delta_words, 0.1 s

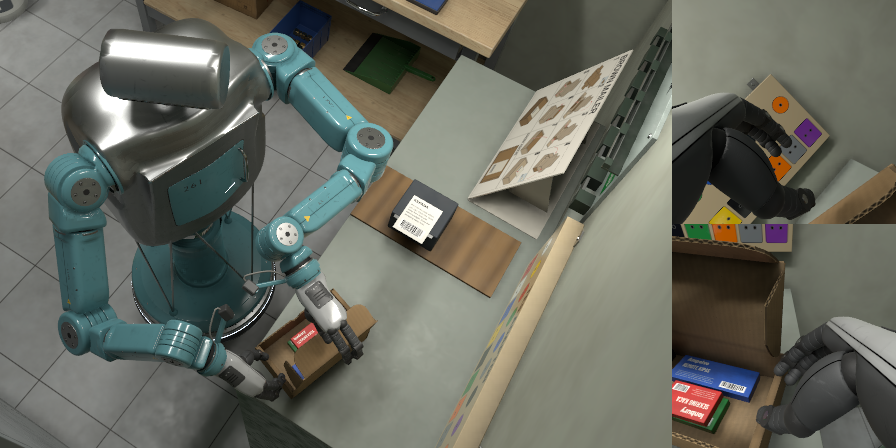R -30 1281 348, 46 79 41, 58 8 -81, 36, tips 15 21 124, 21 72 125, 4 73 125. L 91 1121 345, 33 86 -38, -56 51 66, 50, tips 15 -14 124, 21 -79 125, 4 -79 125. Base. Camera 2209, 7 88 47, 100 -8 0

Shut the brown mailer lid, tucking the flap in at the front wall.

R right 2 down 16 away 1 tipaway 0t500500500i500500500m500500500 L right 0 close 1t500500500i500501500m500500500 B500500500
